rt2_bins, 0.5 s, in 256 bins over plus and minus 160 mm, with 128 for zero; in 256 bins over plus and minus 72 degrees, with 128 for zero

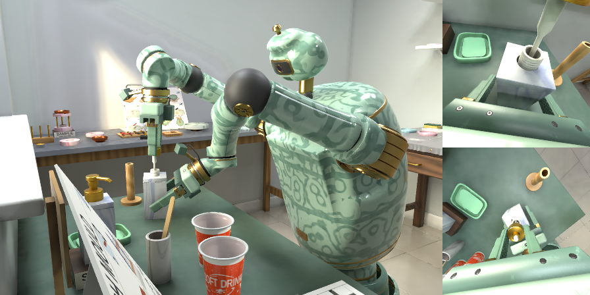R 570 -59 979, 5 -3 -100, -41 -91 1, 32. L 574 -60 841, 83 -15 -54, -18 -98 0, 84. Base. Camera 712 852 1171, -32 -92 -20, -94 33 0

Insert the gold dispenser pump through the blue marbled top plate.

0 128 128 128 128 128 128 205 128 128 128 128 127 128 145 128 128 128
